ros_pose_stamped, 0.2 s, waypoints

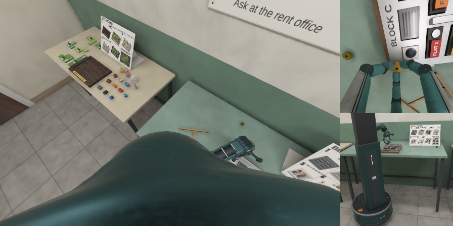R 196 -421 914, 0 1 -100, -9 100 1, 17, tips 0 -16 151, 16 9 152, -14 8 152. Base. Head -7 62. Camera 94 -8 1707, 47 -5 -88, -12 -99 0
pose: {position: {x: 0.1964, y: -0.4213, z: 0.9137}, orientation: {x: -0.046, y: 0.999, z: 0.004, w: 0.000}}
gripper: {position: 0.0171}
thumb: {thumb_x: 0.0000, thumb_y: -0.0162, thumb_z: 0.1512}
index: {index_x: 0.0156, index_y: 0.0090, index_z: 0.1520}
middle: {middle_x: -0.0141, middle_y: 0.0082, middle_z: 0.1517}
base: {forward: 0.0000, left: 0.0000, turn_left: 0.000}
head: {pan: -0.117, tilt: 1.083}

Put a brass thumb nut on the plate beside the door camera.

pose: {position: {x: 0.1964, y: -0.4212, z: 0.9121}, orientation: {x: -0.045, y: 0.999, z: 0.003, w: 0.000}}
gripper: {position: 0.0017}
thumb: {thumb_x: 0.0010, thumb_y: 0.0032, thumb_z: 0.1403}
index: {index_x: -0.0134, index_y: -0.0080, index_z: 0.1300}
middle: {middle_x: 0.0129, middle_y: -0.0038, middle_z: 0.1337}
base: {forward: 0.0001, left: 0.0000, turn_left: -0.001}
